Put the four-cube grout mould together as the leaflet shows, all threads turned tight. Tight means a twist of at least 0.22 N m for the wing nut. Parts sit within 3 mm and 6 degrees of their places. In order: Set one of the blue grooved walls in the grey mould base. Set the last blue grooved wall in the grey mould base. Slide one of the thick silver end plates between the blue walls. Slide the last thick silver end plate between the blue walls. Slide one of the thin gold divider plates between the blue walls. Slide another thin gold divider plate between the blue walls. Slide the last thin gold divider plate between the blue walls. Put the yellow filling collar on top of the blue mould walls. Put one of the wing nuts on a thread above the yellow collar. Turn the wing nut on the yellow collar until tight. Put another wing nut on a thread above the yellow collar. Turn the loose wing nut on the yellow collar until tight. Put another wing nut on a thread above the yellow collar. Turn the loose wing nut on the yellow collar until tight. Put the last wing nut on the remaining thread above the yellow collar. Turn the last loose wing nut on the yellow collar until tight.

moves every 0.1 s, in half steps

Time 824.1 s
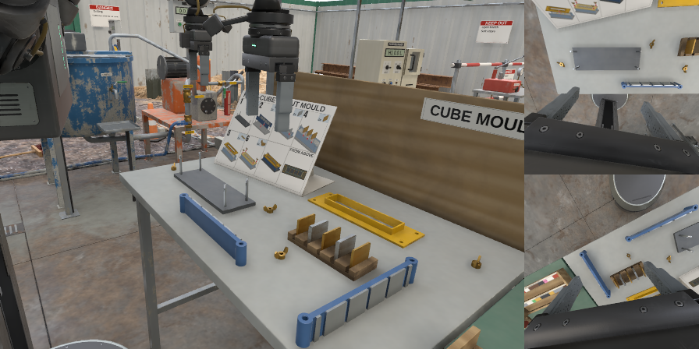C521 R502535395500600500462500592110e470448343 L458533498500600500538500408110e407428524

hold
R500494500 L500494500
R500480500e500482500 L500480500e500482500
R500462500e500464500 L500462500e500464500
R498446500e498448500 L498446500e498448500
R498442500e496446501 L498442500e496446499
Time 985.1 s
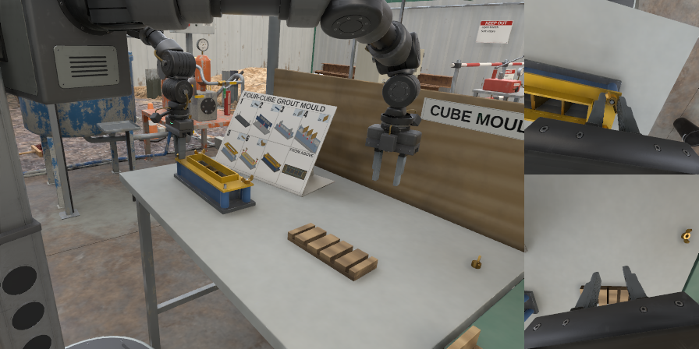C521 R577582451500600500580500440040e535487414 L436599534500600500442500581018e399492566

hold
hold
L500500500500502500500
L500500500500514500500
L500500500500526500500
L500500500500536500500
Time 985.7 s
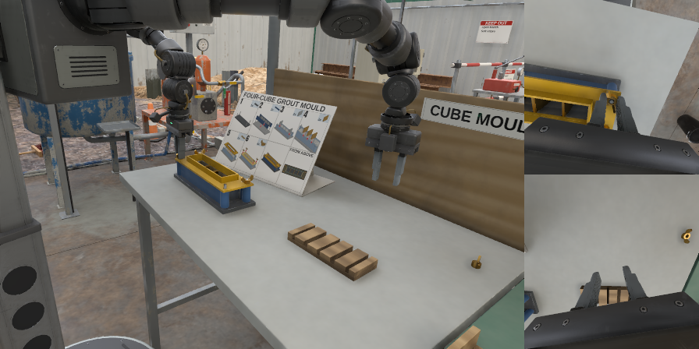C521 R577582451500600500580500440040e535487414 L436599534500600500448500585018e400492566

L500500500498538500500
L500500500498540500500
L500500500500540500500
L500500500500540500500
L500500500500540500500
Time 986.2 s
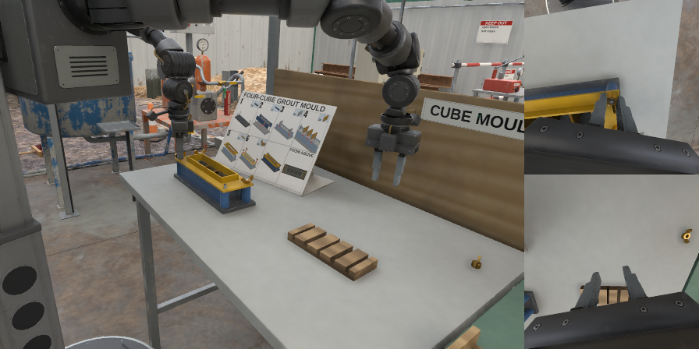C521 R577582451500600500580500440040e535487414 L436599534500600500477500597018e400490566

L500500500500540500500
Re500500500 L500500500500538500500e493508505
L500500500500528500500
hold
hold
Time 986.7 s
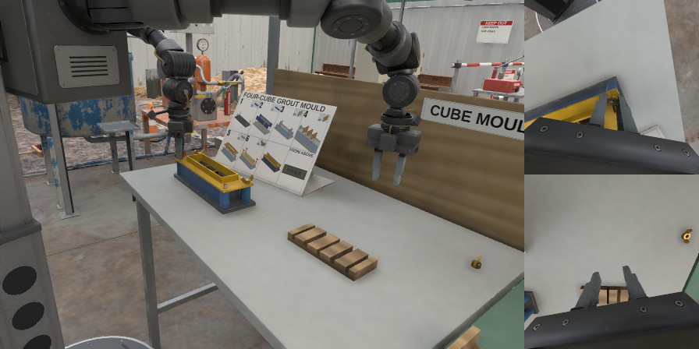C521 R577582451500600500580500440040e535487414 L436599534500600500500500600018e400491566

hold
hold
L500500500498502500510
hold
hold
hold
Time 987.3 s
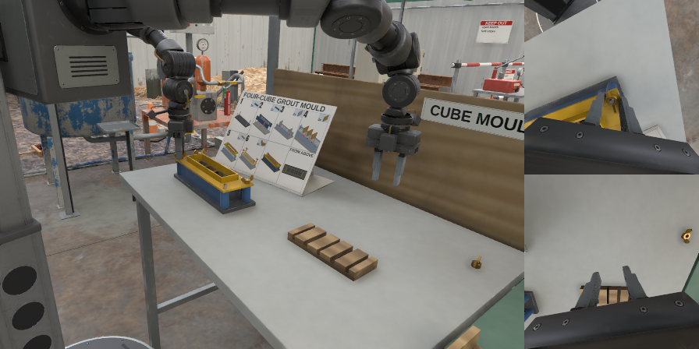C521 R577582451500600500580500440040e535487414 L436599534500600500500500600028e400491566

L500498500500502500500
hold
L500496500
L498492500
L498470500
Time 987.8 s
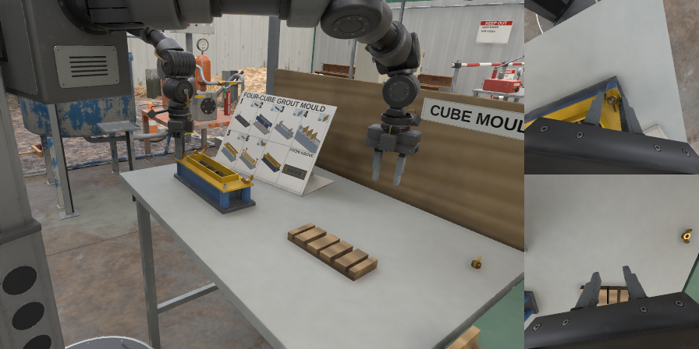C521 R577582451500600500580500440040e535487414 L436598534500600500501500600028e400490566

L500438500
L499420504
L499424508
L493448525
L491474549
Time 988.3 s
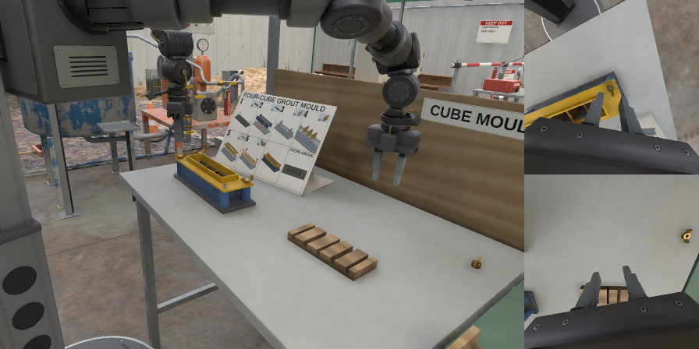C521 R577582451500600500580500440040e535487414 L436583536500600500501500600028e397479568

L491494563
L492500555
L494500535
hold
hold
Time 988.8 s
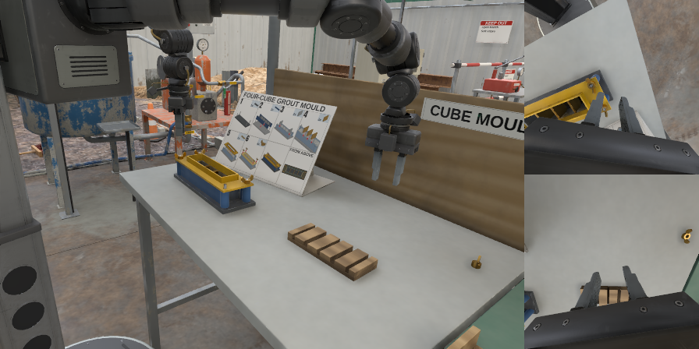C521 R577582451500600500580500440040e535487414 L434582546500600500501500600028e391478572

hold
hold
B500500499
B497500493
B492500481
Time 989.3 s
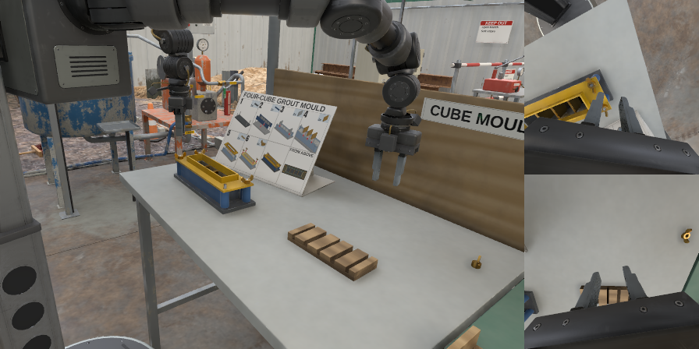C521 R577582450500600500580500440040e535487413 L434582546500600500502500600028e392477572

B485500466
R500498490 L501496492 B479501452
R498498487 B474501440
B470502430
B467502424
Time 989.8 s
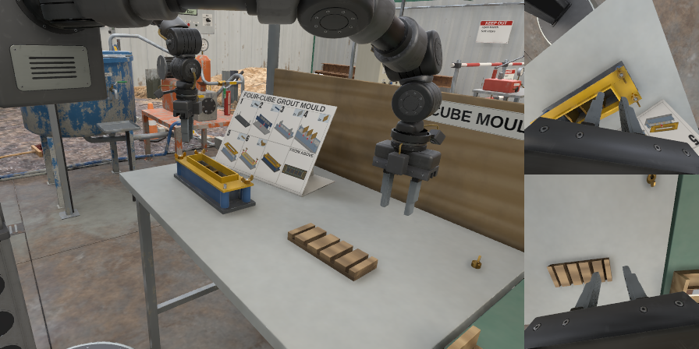C521 R569582407500600500568500427040e520487378 L445582526499600500519500598028e407478559

R498498498 B466503421
L498500500 B466503422
B466503423
B468502428
B471502434
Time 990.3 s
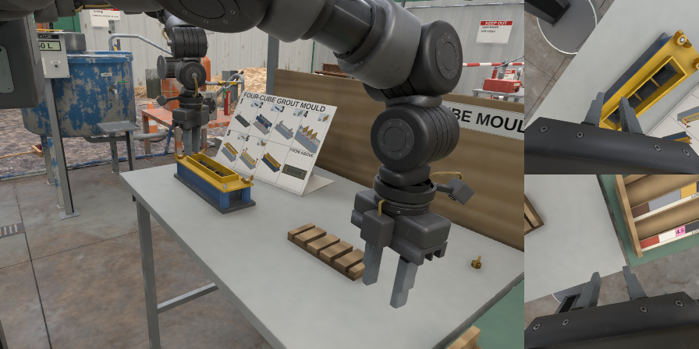C521 R539582343500600500545500411040e485487329 L453582492499600500545500589028e426478534

R499498504 B475502444
L501500506 B480501454
R503500507 B486501469
B493501484
R504500509 L501504506 B501500492
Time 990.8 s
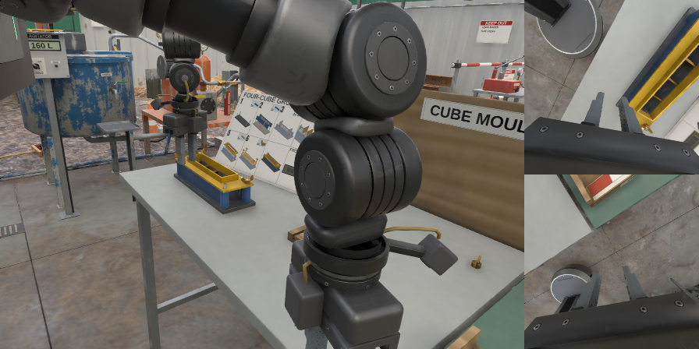C521 R518582315500600500532500405040e462487308 L453582474500600500557500582028e433477520

B512500488
R505500505 B526500476
R504504499 L506502499 B540499462
L509502496 B551498452
R503508492 B560497444
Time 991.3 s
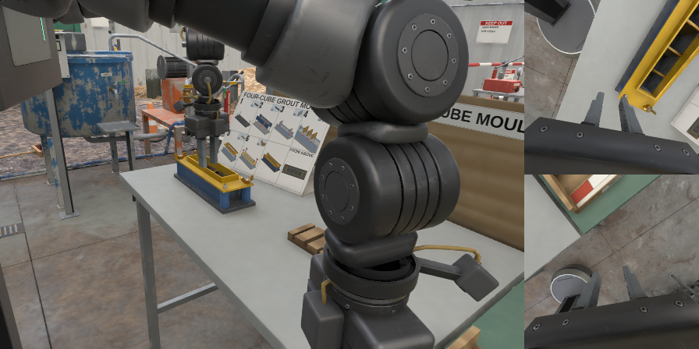C521 R521581304500600500523500403040e466487303 L472582469500600500565500576028e456478516

B564497443
B566496440
L500500500 B562497444
B558497448
B548498458
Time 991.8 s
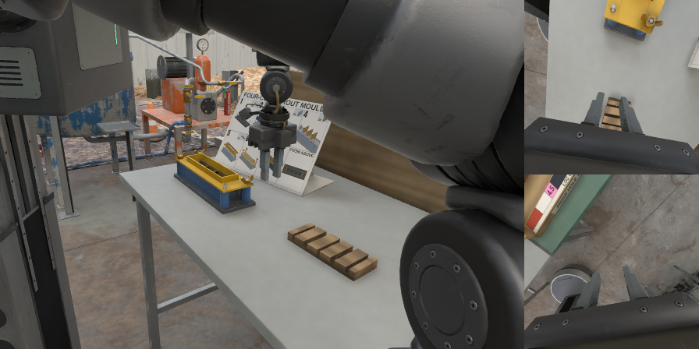C521 R527582279500600500504500400040e471487288 L511582450499600500578500562028e504478500

L496498501 B538498465
R496496501 B524499479
R495494505
R497492508 L493496507 B502499507
R495492507 B502500518
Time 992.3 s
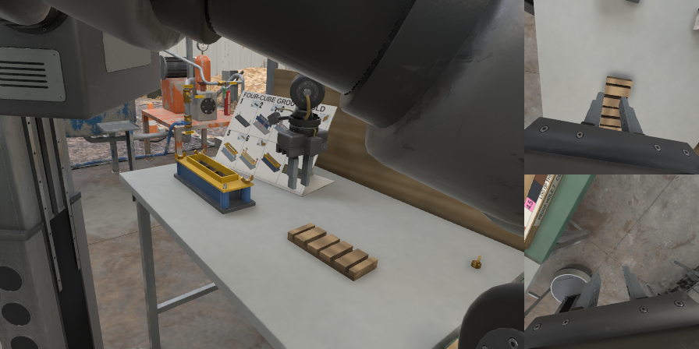C521 R528582270500600500497500400040e473487283 L523582442499600501582500557028e519478492

B505500530
R508502503 B507500541
B509500552
R506502503 L504502503 B511500560
R499496504 B512500568
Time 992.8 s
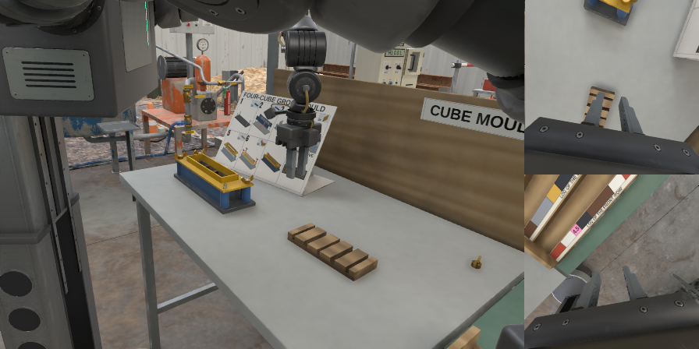C521 R554582290500600500512500401040e498487296 L523582459499600500573500568028e512478509

L495498505 B513500576
R501496506 B514500579
B515501583
B515501585
B514501584
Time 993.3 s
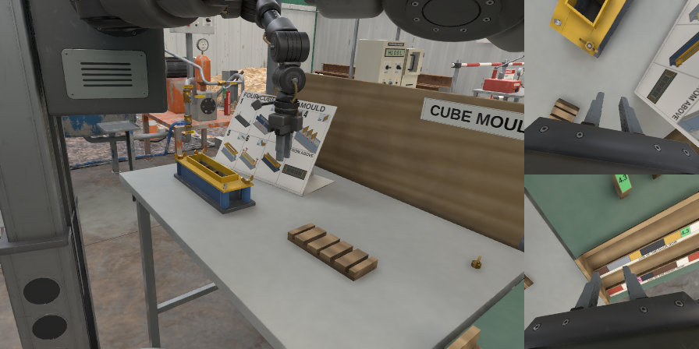C521 R593582339500600500539500408040e538487328 L517582492499600500551500586028e492478536

B514501583
B514501580
B514501575
B512500568
R500502498 B510500558
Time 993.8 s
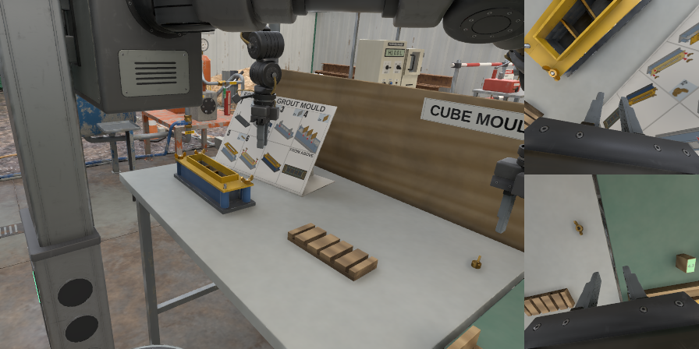C521 R617582393500600500562500422040e566487368 L502582521500600500526500596028e467478556

B509500549
R497498493 L499498496 B507500538
B505500526
B502500514
R499500494 L503498496
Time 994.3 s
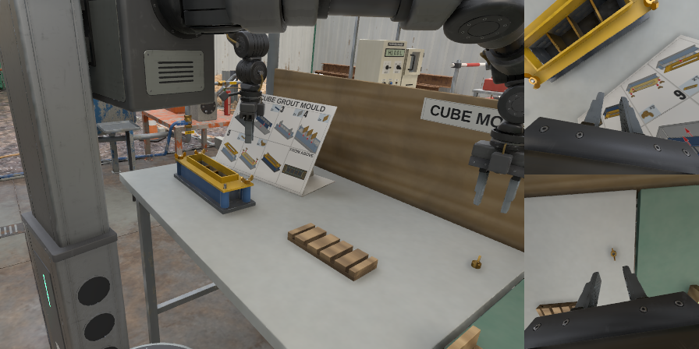C521 R622582420500600500572500430040e576487388 L492582532500600500514500599028e453478563

hold
hold
L498500500
hold
hold
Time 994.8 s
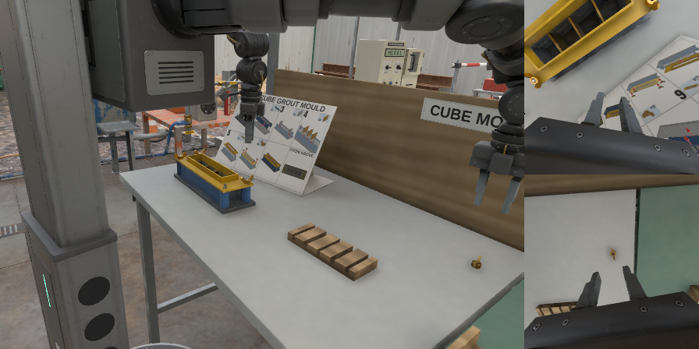C521 R622582418500600500571500430040e576487387 L493582531500600500514500599028e453478563

R500512498 L500500500
R501528494
R503558492
R505580495
R503588496
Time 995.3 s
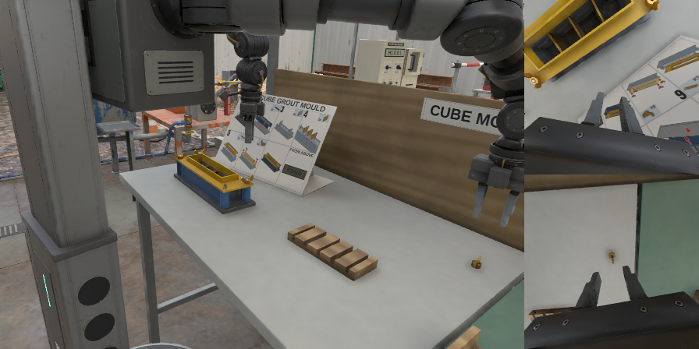C521 R623591417500600500571500430040e576492390 L493582531500600500514500599028e454478563

R500576500
R500552500
R498530500
hold
hold
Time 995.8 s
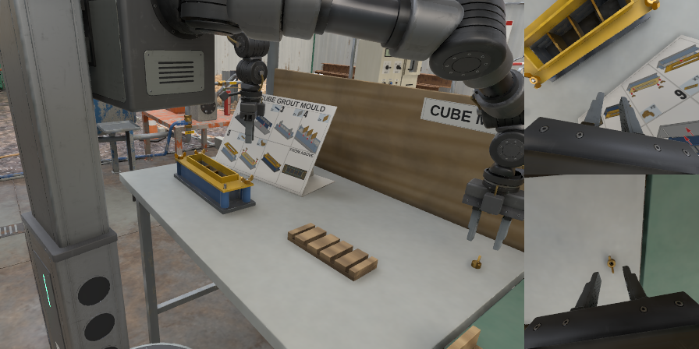C521 R623603417500600500571500430040e575500393 L493582531500600500514500599028e454478563

R500500500
hold
hold
R498516500
R496534499
R496560499
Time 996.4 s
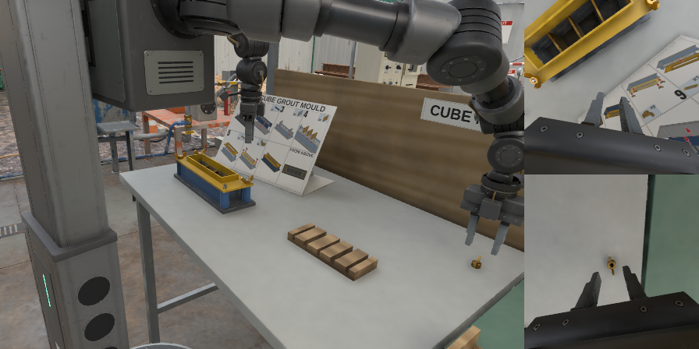C521 R622607417500600500571500430040e575502394 L493582531500600500514500599028e454478563

R500570502
R500560500
R500536500
hold
hold
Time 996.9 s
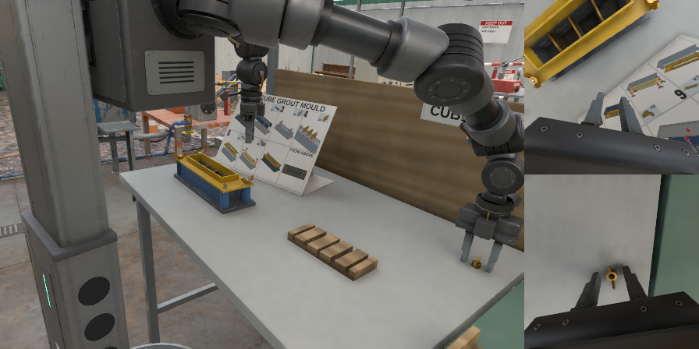C521 R623617417500600500571500430040e574511399 L493582531500600500514500599028e454478563

hold
R500500500500500500460
hold
hold
hold
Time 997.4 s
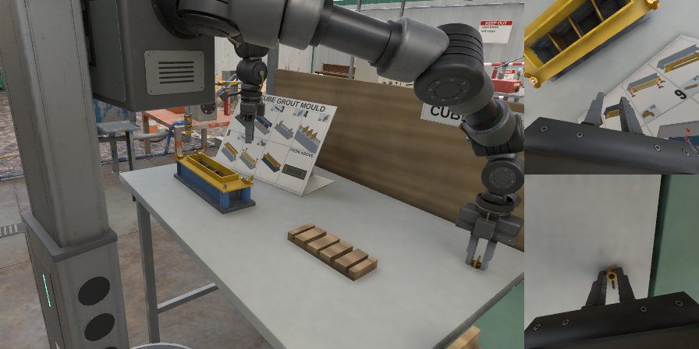C521 R623617417500600500571500430018e574511399 L493582531500600500514500599028e454478563

hold
hold
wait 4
R500482500
R500462500
R500422502
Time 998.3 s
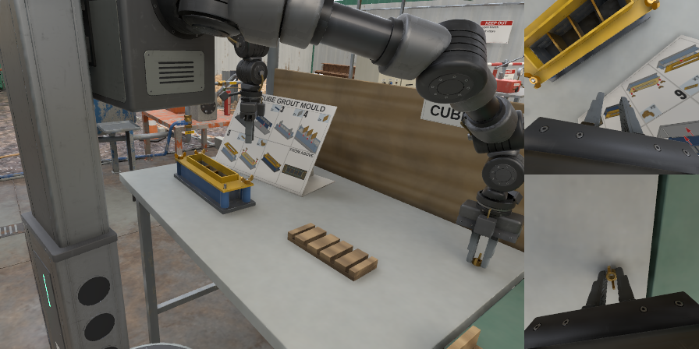C521 R623614417500600500571500430018e574508398 L493582531500600500514500599028e454478563

R496392501
R489368506
R473370513
R442390530
R412420547e496442455
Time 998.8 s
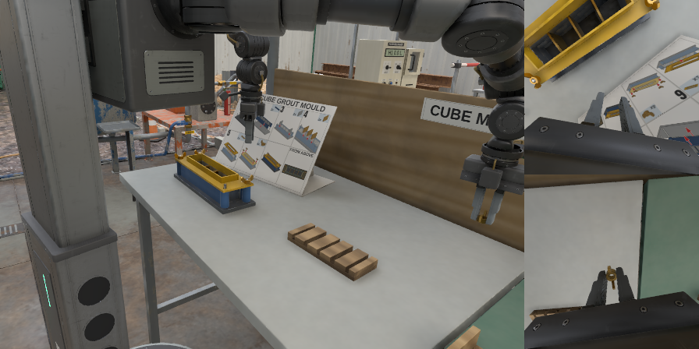C521 R618587420501600500571500430018e575490385 L493582531500600500514500599028e454478563

R385456563500498502500
R370480570500496502500
R361496571
R359500570
R357502570500498502500e507502542
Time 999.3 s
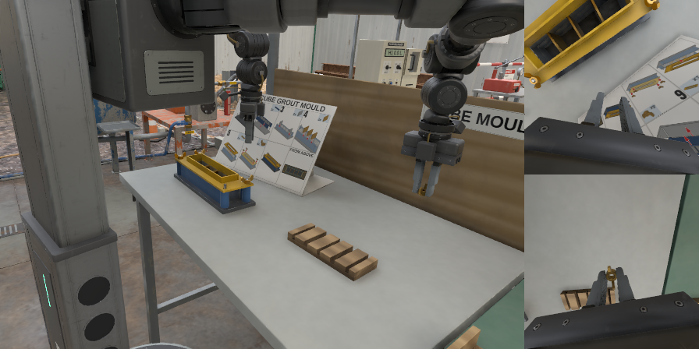C521 R589581435501600500573499431018e575486383 L493582531500600500514500599028e454478563

R358500568e507502560
R356500564500496502500e507502572
R354500563e507502587
R351502561e501504608
R351500561500498502500
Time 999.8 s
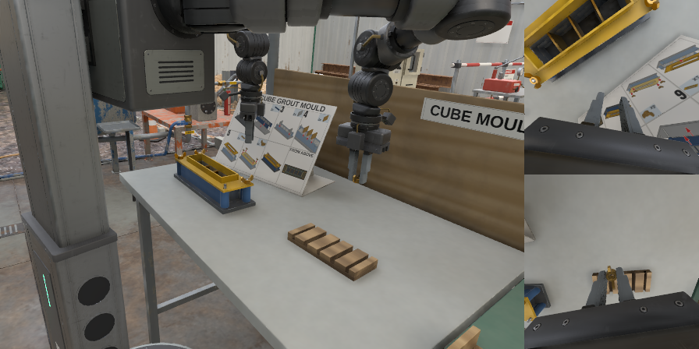C521 R556581451500600500574500433018e576486401 L493582531500600500514500599028e454477563

R350502556500496500500 L500500500
R352500553e473508650 Le500500500
R351500548e453490668 Le500498500
R354500545500498502500e437488671
R352500542e416494672
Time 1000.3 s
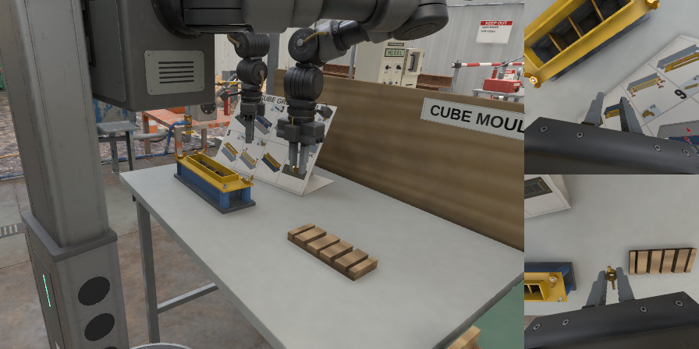C521 R522582464501600500576499435018e569486438 L493582531500600500514500599028e454477563

R351500540500498502500
R355500539500498500500e380492659
R361498536e373484642
R383500530500498500500e381486611
R400502525
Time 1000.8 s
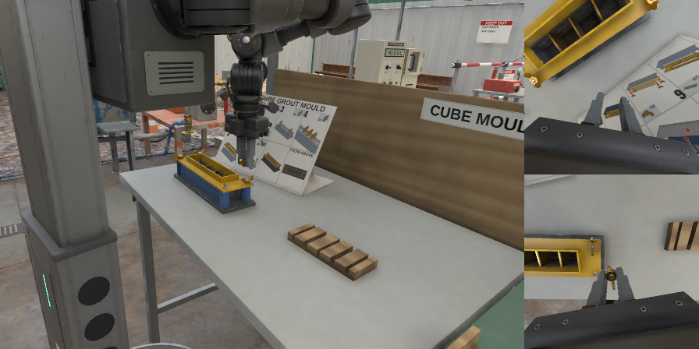C521 R489581473501600500577499436018e542484473 L493582531500600500514500599028e454477563

R428512516
R455516510
R477520506
R491518503500498500500
R498512502
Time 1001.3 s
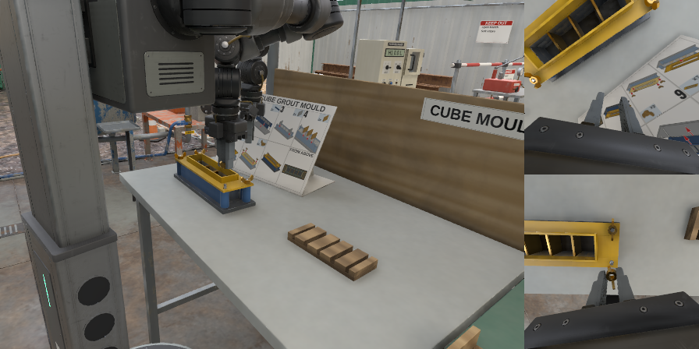C521 R478585476500600500577500436018e532489481 L493582531500600500514500599028e454477563

R500506500
hold
hold
R500500500
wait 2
R498524498
R498548498
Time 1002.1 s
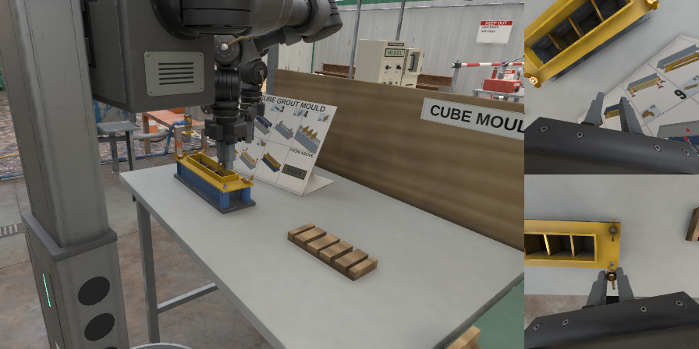C521 R478587476500600500578499437018e532490481 L493582531500600500514500599028e454477563

R498560498
R500550500
R500536498502500500500
R500526498502502500500
R500514498502514500500
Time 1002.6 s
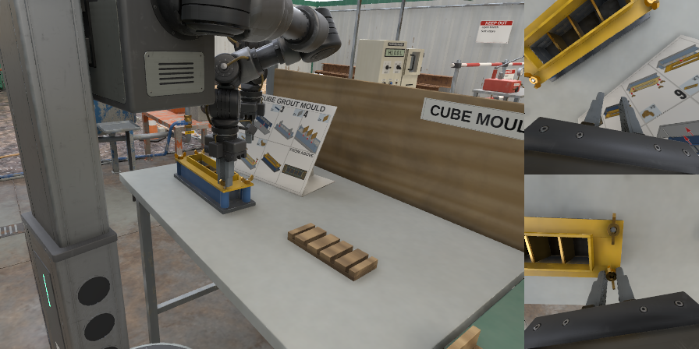C521 R478598475500600500577500437018e532501480 L493582531500600500514500599028e454477563

R500506500500528500500
R500504500500538500500
R500504500500540500500
R500504500500528500500
hold
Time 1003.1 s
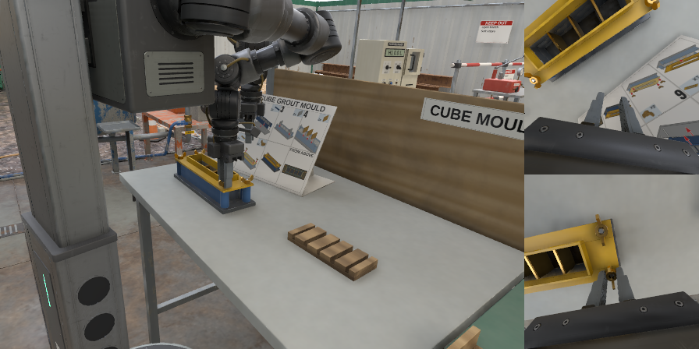C521 R478598475500600500560500420018e532502480 L493582531500600500514500599028e454478563

hold
hold
R500502500500500500520
R500500498
hold
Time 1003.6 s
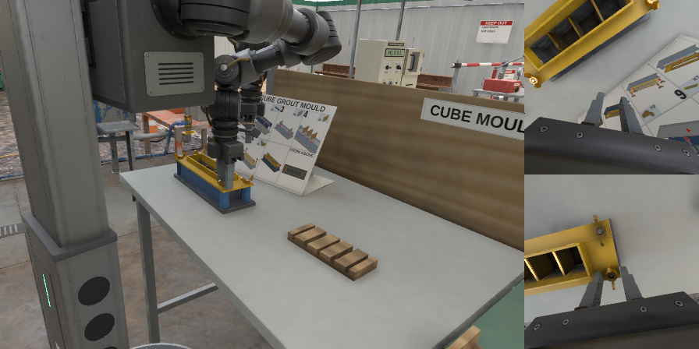C521 R478598475500600500559500419037e532502480 L493582531500600500514500599028e454478563

R504498499
R524498504
R542498505
R551500497
R544500481
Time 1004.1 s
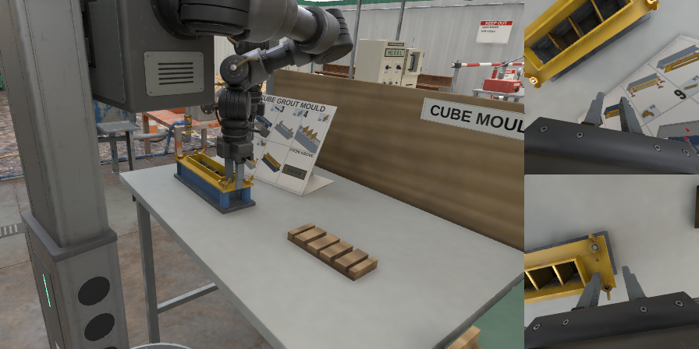C521 R485598475500600500558500419038e538501476 L493582531500600500514500599028e454477563

R523500463
R503500452
R478500451
R461500458
R449500477
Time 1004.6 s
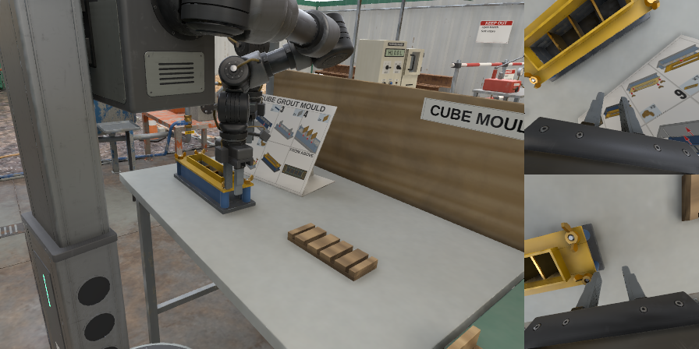C521 R483598466500600500558500419038e538504475 L493582531500600500514500599028e454477563

R446500494
R456500520
R471500535
R497500548500500502500
R519500550
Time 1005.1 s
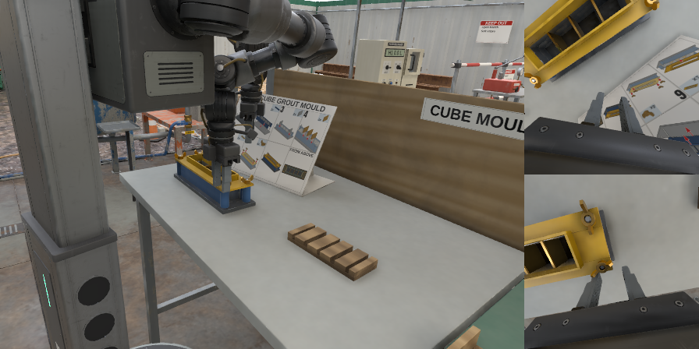C521 R477598472500600500558500419037e530504481 L493582531500600500514500599028e454478563

R539500542e541480477
R550500525
R555500502
R546500482
R525500462
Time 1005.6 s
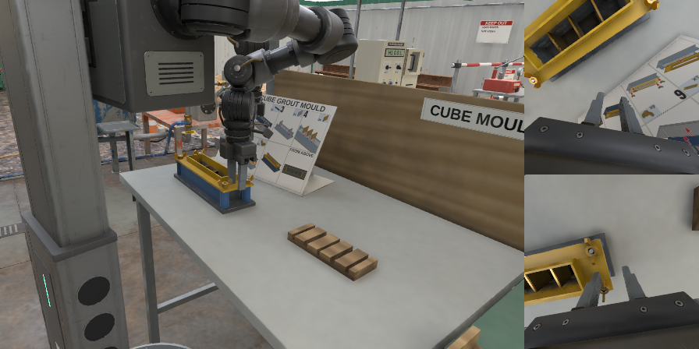C521 R487598474500600500558500419038e540501474 L493582531500600500514500599028e454477563

R505500452
R479500449
R461500458
R447500476
R446500496
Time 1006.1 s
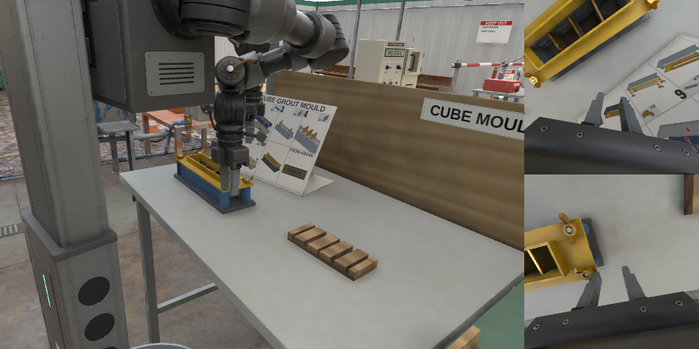C521 R482598465500600500558500419038e536504477 L493582531500600500514500599028e454478563

R456500519
R473500536
R497500548
R519500550
R539500542
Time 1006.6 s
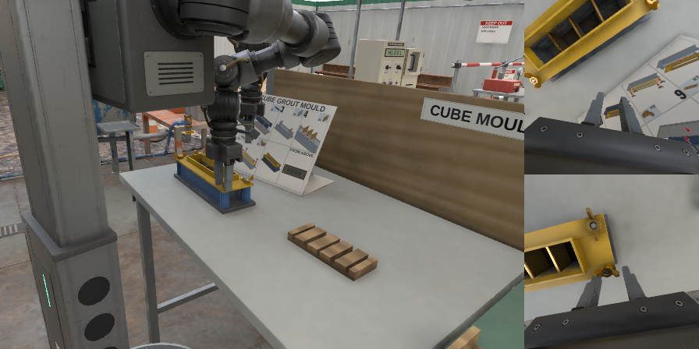C521 R478598474500600500559500419038e532504479 L493582531500600500514500599028e454478563

R550500525
R553500501
R544500481e539490473
R527500462
R507500452
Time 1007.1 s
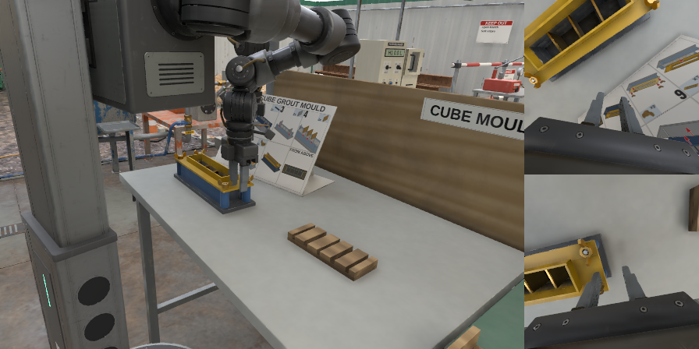C521 R487598472500600500558500419038e542501473 L493582531500600500514500599028e454478563

R478500451
R461500458
R448500474
R446500494
R456500519
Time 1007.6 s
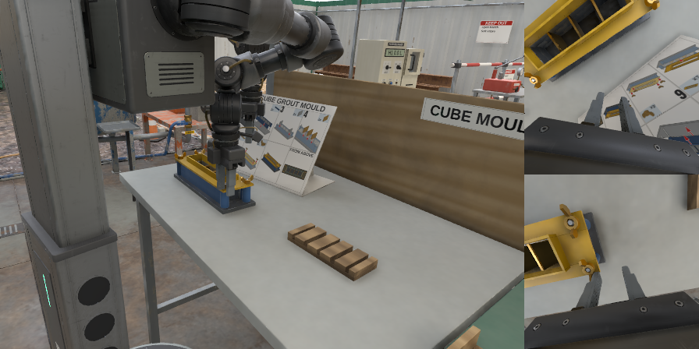C521 R478598466500600500558500419037e533505479 L493582531500600500514500599028e454478563

R473500536
R495500548
R517500550
R539500542
R552500528
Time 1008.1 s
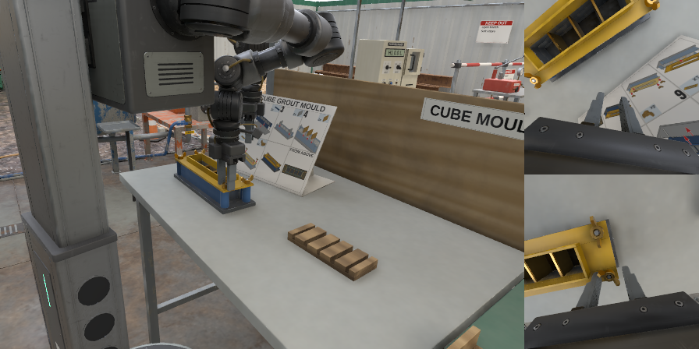C521 R480599475500600500559500419038e534503478 L493582531500600500514500599028e454478563

R554500504
R544500481
R525500462e521496484
R505500452
R480500452
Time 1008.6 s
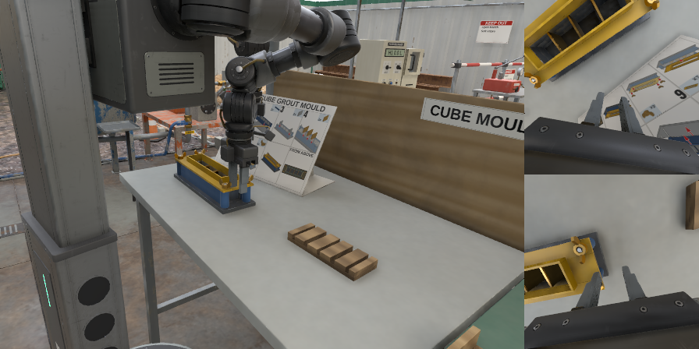C521 R487599469500600500558500419038e542502473 L493582531500600500514500599028e453478563

R461500458
R450500475
R446500494
R456500519
R471500535
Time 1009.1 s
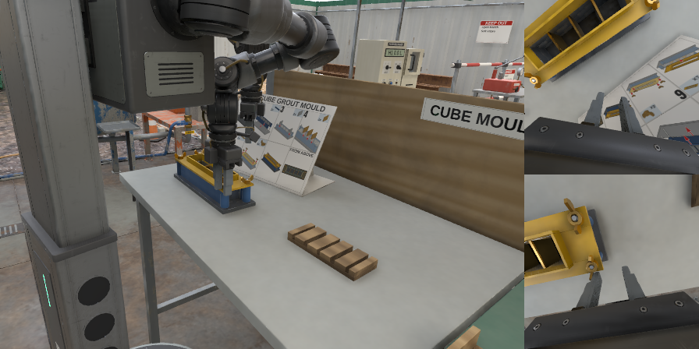C521 R477599467500600500558500419037e531505480 L493582531500600500514500599028e454478563

R498500546
R516500548
R518500538
R508500524
hold
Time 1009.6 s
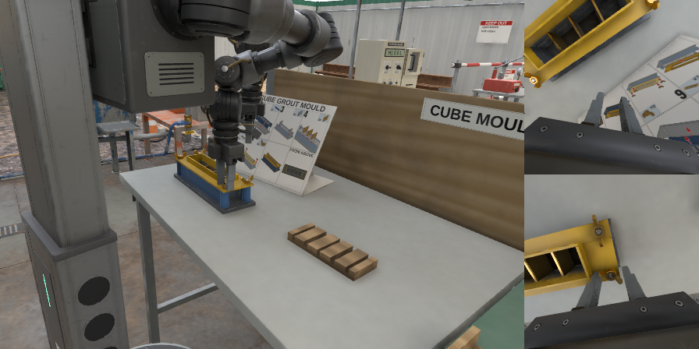C521 R478599475500600500559500419038e533503479 L493582531500600500514500599028e454478563

hold
R498498500
hold
hold
R500500500500500500462
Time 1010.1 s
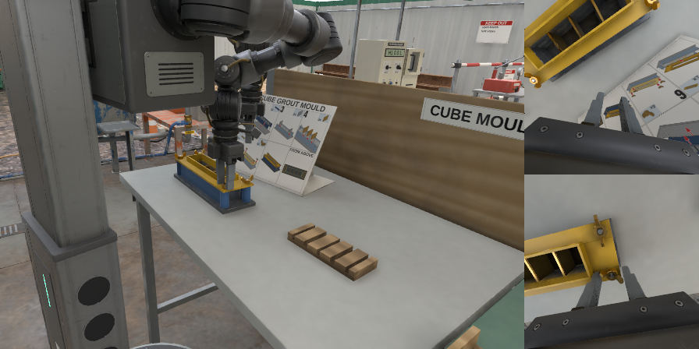C521 R478599475500600500558500419038e533503479 L493582531500600500514500599028e454478563

hold
hold
hold
hold
hold
R500500500500508500500
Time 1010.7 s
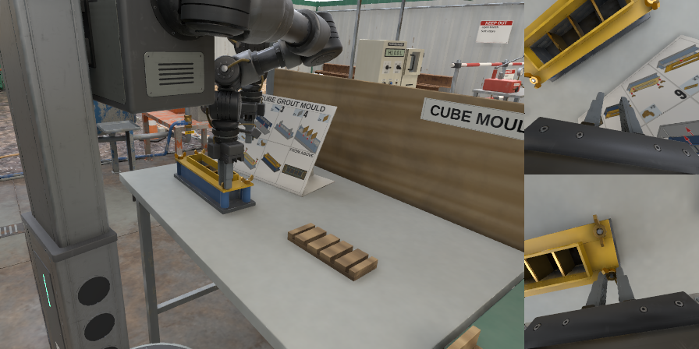C521 R478599475500600500559500419018e533503479 L493582531500600500514500599028e454478563

R500500500500522500500
R500500500500534500500
R500500500500538500500
R500500500500538500500
R500500500500538500500
